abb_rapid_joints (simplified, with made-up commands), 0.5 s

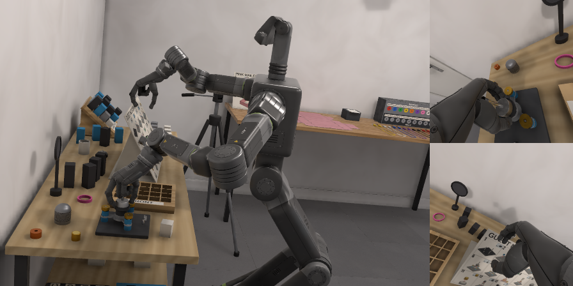R joints 86 22 -66 106 54 -103 70, 484 -34 312, 0 0 -100, 100 3 0, 45, tips 15 17 124, 24 77 125, 7 77 126, -10 40 66, -21 40 59. L joints 33 70 -49 121 30 -83 87, 413 379 89, 0 0 -100, -79 -62 0, 45, tips 15 -16 125, 23 -77 125, 6 -76 125, -10 -41 66, -22 -39 59. Torso joints 330. Base. Camera 41 1668 690, 8 -96 -27, -98 -12 14
T_ROB_R: MoveAbsJ [85.9,21.8,-65.9,105.9,53.5,-103.1,69.7], v10, fine, tool0;
T_ROB_R: g_MoveTo 44.9;
T_ROB_R: Set_thumb [14.8,17.0,124.0];
T_ROB_R: Set_index [23.7,76.6,125.3];
T_ROB_R: Set_middle [6.7,77.2,125.6];
T_ROB_R: Set_ring [-9.8,40.2,65.8];
T_ROB_R: Set_little [-21.2,39.5,59.2];
T_ROB_L: MoveAbsJ [33.0,69.7,-48.5,121.1,30.4,-83.3,86.6], v10, fine, tool0;
T_ROB_L: g_MoveTo 45.0;
T_ROB_L: Set_thumb [15.4,-16.5,124.7];
T_ROB_L: Set_index [23.4,-76.7,125.4];
T_ROB_L: Set_middle [6.2,-76.2,124.9];
T_ROB_L: Set_ring [-9.6,-40.5,65.6];
T_ROB_L: Set_little [-21.6,-39.0,59.4];
Set_torso [330.1];
Set_base [0.0,0.0,0.0];

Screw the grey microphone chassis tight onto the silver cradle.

T_ROB_R: g_MoveTo 44.6;
T_ROB_R: Set_thumb [14.2,16.9,124.5];
T_ROB_R: Set_index [23.7,76.8,125.3];
T_ROB_R: Set_middle [7.2,77.4,125.6];
T_ROB_R: Set_ring [-9.9,40.4,65.3];
T_ROB_R: Set_little [-20.9,39.5,59.3];
T_ROB_L: MoveAbsJ [33.3,68.5,-48.4,120.8,30.0,-86.1,88.6], v10, fine, tool0;
T_ROB_L: g_MoveTo 31.6;
T_ROB_L: Set_thumb [14.5,-23.4,124.7];
T_ROB_L: Set_index [23.4,-69.4,125.4];
T_ROB_L: Set_middle [6.2,-68.8,125.7];
T_ROB_L: Set_ring [-9.7,-39.8,64.8];
T_ROB_L: Set_little [-21.5,-38.8,59.5];
